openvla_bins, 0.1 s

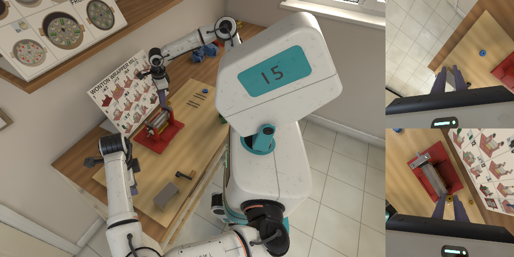R -153 -131 1101, 0 64 77, -37 -71 60, 24. L -209 211 767, 0 64 77, -29 -73 61, 22. Base. Camera 1773, 0 -64 -77

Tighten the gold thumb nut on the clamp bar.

128 128 128 128 128 128 77 128 128 128 128 128 128 44 128 128 128
